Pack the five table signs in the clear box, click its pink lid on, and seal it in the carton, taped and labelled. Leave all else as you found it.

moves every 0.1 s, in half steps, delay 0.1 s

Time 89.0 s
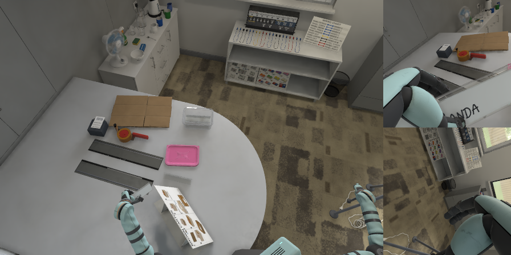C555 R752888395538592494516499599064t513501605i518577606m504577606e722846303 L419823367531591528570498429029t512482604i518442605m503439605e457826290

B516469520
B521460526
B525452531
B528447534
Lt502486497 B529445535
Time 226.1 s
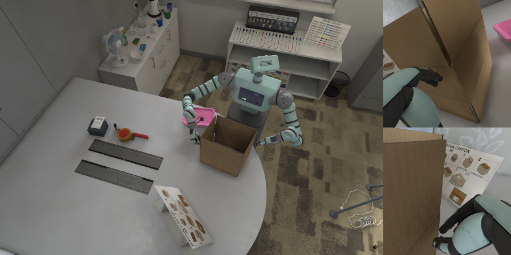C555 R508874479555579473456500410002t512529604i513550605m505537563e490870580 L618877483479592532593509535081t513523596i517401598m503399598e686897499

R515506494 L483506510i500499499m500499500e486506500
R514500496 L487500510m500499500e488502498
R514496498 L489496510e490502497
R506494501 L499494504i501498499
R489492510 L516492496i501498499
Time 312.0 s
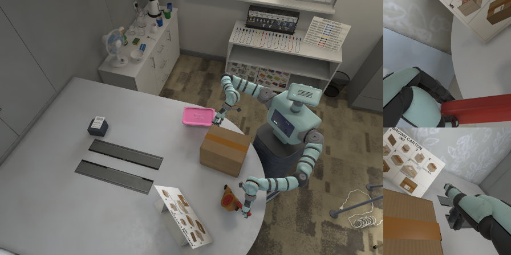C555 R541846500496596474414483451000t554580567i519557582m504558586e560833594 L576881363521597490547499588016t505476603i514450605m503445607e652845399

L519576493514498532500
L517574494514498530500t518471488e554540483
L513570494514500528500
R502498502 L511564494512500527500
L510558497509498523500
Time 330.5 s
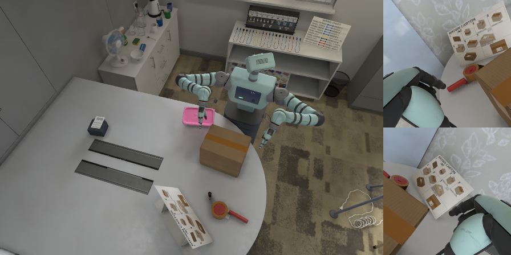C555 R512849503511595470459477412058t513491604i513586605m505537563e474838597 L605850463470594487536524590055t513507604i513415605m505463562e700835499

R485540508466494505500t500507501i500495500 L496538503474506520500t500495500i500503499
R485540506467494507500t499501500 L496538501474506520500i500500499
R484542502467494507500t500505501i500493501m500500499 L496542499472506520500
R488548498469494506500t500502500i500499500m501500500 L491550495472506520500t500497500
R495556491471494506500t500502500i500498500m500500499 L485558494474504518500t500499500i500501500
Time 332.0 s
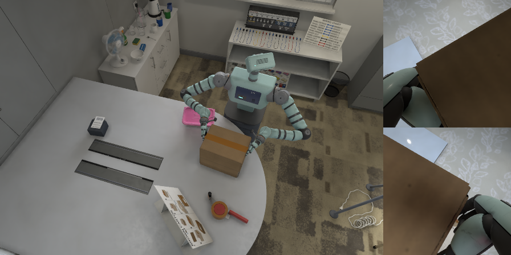C555 R517880493505565424473428436045t511500605i511579605m505537562e482884602 L588880463442566451527572564045t510500604i511421605m505463562e693879501

Rt502506501i503492501m500500498 Lt504500501
Rt503511501i503487501m500500497 Lt505500501
R504494499t503508500i503490501 L496494503t506500501i503501500
R503476495509500495500t503504500i503493501m500500497 L496476499510500497500i502501500
R503460492521500491500i503497501 L495460495519500491500t504495501i502504501m500500499
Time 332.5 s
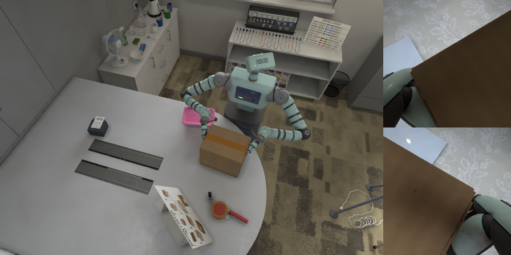C555 R517879493505566425472429436036t510506605i510574605m505537559e481882600 L588879463443566452528571565046t509501604i511422605m505463562e693877500

R501460490527498488500t503499500i503500500m500500497 L493458493527502488500t504490501i502507501m500500497
R501466490530498486500t503498500i503501500 L493466493531502488500t504492501i502506501
R501472490532498486500t503497500i503502500m500500499e485426464 L493472493533500487500t504492501i502506501m500500497
R499476490533498487500t503497500m500500502 L493476493532500486500t504495500m500500497
R499480490533498487500i502503500 L493480493532502486500t504497500i502502500
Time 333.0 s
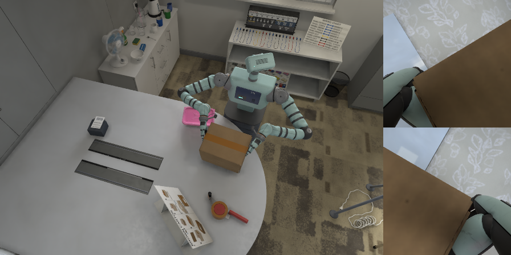C555 R516872490513583445464452420038t510505605i510574605m505537556e477864591 L587872460451583472534547581040t508497605i511425606m505463559e688862493

R501486490534498485500t503497500m500500503 L493486493533502487500t504499500i502501500m500500498
R501490490532498486500t503497500 L493490491533502487500t504501500i502499500
R501494490532498486500m500500502 L493494491532500486500i502499500m500500501
R499498490532498486500t503497500 L493500493532500486500t504502500i502498500
R499504490532498486500 L493504493533502487500m500500502
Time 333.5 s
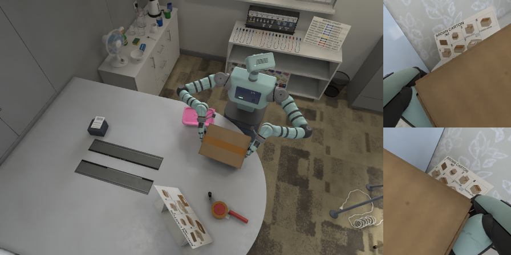C555 R515871487525593473461485409039t509504605i510576605m505537560e478854582 L585871457464593499538516591039t509496604i511425605m505463557e681852489

R499508490532500486500t503497500m500500501 L493508493533502487500t504502500i502498500m500500502
R501512490532500486500 L495512493533500487500m500500502
R501516490530500486500 L495518493533500487500t504503500m500500502
R501522490530500486500 L493522493533500487500i502498500
R501526490532498486500 L493526495533500487500m500500501
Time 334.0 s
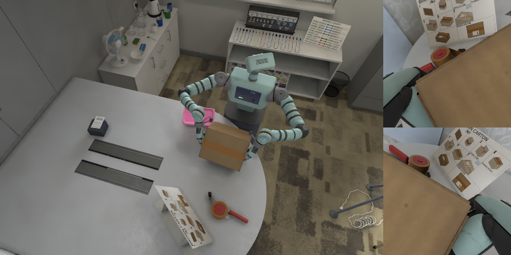C555 R514876485538593502461518410041t510503605i510576605m505537561e482850572 L584876455475593529538482591040t509496604i511424605m505463560e673849486

R499530492532500484500 L493528495532500486500
R501534492530500486500 L493532495532500486500m500500501
R501536492530500486500 L493538495533500487500
R501540492530500486500 L493542495533500487500
R501544492530500486500 L493544495533500487500
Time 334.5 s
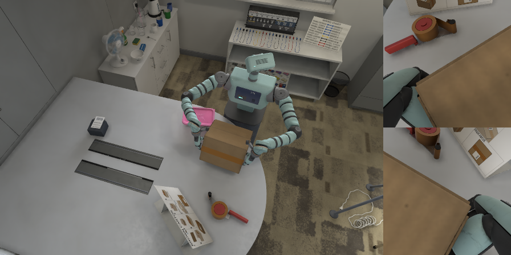C555 R513886483550582530465550421041t510503605i510577605m505537561e489851561 L583886453487582556534450580040t509497604i511424605m505463561e659850485

R501544494528500486500 L495546497529500490500
R503544495525500489500 L496544499525500491500
R504536499515500492500 L496536503517500494500
R503524504506500497500 L501524504
R485510512 L520510499
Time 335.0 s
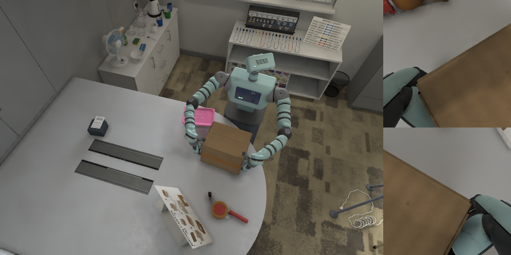C555 R513897482557568546471569434041t510503605i510577605m505537561e497854552 L583897452494568573528431567041t509497604i511424605m505463561e648854485

R468496520t503503500i502495500 L539498491t503498500i502502500
R463490523496500501500t502513500i502486500m500500499 L545492488496500503500t501489500i501511500m500500499
R466490521490500503500t501523498i502476498m500500497 L539488491492500503500t501480499i501520499m500500497
R480490515489500506500t500499500i500503500m500500501 L526490496488500504500t500501500i500499500m500500501
R493494509492500503500 Lt500507500
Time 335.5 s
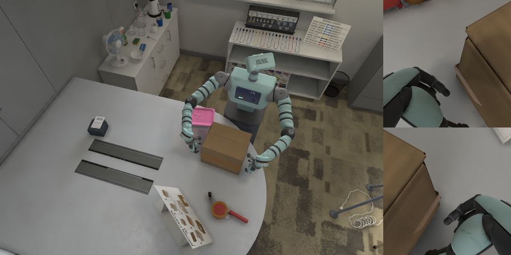C555 R505898486556571543470566431018t513517604i513559605m505537559e491855559 L592898449493571570530434569023t513485604i513437605m505463560e658855485

Rm500500503
R500496502 L500496502
R501496504498500500500 L502496502498500500500t500501500
R501492508490500503500 L508492503491500505500
R502486512483500508500 L511486507481500511500
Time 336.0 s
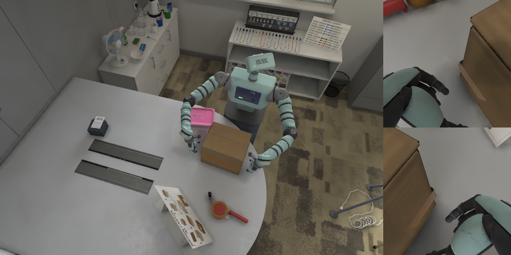C555 R504898486555573541469564429037t513505605i513574605m505537562e490855560 L592898449493573568530436571038t513495604i513426605m505463562e659855485

R504482516475500511500 L510482513473500512500
R506480517467500513500 L508482517470500514500
R508480517465500513500 L507482519468500514500
R508482517467500513500 L506482517468500514500
R506484515467500513500 L506484515468500514500
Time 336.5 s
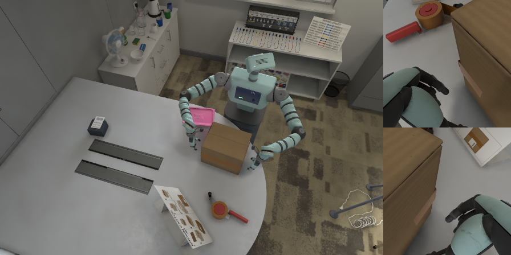C555 R505894489545588518463537415038t513505605i513574605m505537563e480857576 L594894451483588545537464586038t513495605i513426605m505463562e677856488

R508484513468500514500 L506484515468500514500
R508484513468500514500 L506484515468500514500
R508484515467500513500 L506484515468500514500
R508484517467500513500 L504484518468500516500
R508486517467500513500 L506484517468500514500
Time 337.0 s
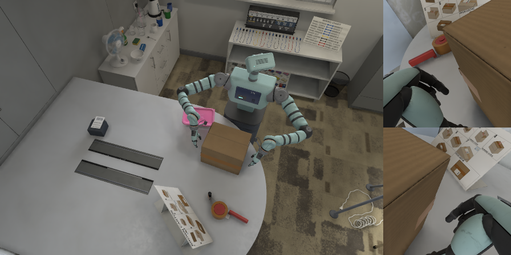C555 R506890492532594489460503408038t513505605i513574605m505537563e476860590 L595890454470594515539498592038t513495605i513426605m505463562e689860493

R508486515465500513500 L506484515468500514500
R508486515466500515500 L504488516468502514500
R508486515468500514500 L506488515468500514500
R508488513468500514500 L506488515468500514500
R508488513466500515500 L506488515468500514500
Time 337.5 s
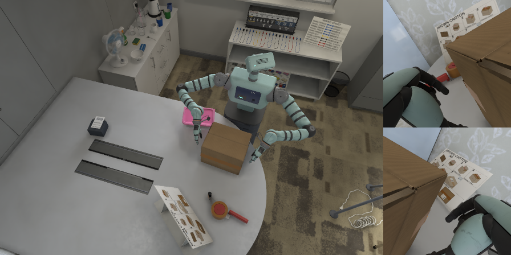C555 R508887495521590462462471412038t513505605i513574605m505537563e475864599 L596887457458590488538529588038t513495605i513426605m505463562e696865497

R508488515466500515500 L506488515468500514500
R508488515467500513500 L504488516466500515500
R508490513469500512500 L502490516468500514500
R515492506473500512500 L494492515473500512500
R524494497481502509500 L482494517483498508500
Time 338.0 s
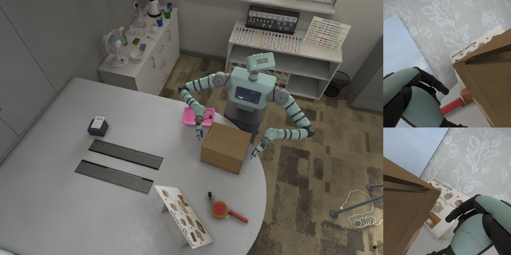C555 R509883497510576435469441426038t513505605i513574605m505537563e478876608 L597883460446576462532560574038t513495605i513426605m505463562e701876505

R533498489490502503500 L470496516491498505500
R534500485 L466498515
R531498488 L472498514
R523496493 L480498513
R512496500
